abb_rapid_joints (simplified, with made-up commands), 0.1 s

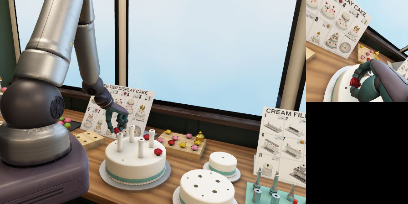R joints -44 35 4 120 -102 24 134, 405 293 963, 0 -1 -100, 99 16 0, 22, tips 15 28 124, 24 64 125, 6 66 125, -11 43 56, -22 42 51. Torso joints 783. Base. Camera -14 -501 1343, 59 76 -28, 80 -60 4
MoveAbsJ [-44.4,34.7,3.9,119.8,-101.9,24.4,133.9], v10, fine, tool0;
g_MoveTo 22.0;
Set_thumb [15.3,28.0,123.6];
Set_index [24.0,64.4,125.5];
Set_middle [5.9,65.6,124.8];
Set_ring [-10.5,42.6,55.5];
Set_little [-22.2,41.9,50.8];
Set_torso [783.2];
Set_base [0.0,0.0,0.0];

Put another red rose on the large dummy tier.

MoveAbsJ [-43.8,37.4,4.5,119.9,-108.5,25.3,140.9], v150, fine, tool0;
g_MoveTo 7.2;
Set_thumb [16.2,36.5,122.0];
Set_index [23.3,60.0,124.4];
Set_middle [5.8,60.6,123.1];
Set_ring [-10.8,42.8,55.3];
Set_little [-21.8,41.9,50.7];
Set_base [0.0,0.1,0.0];
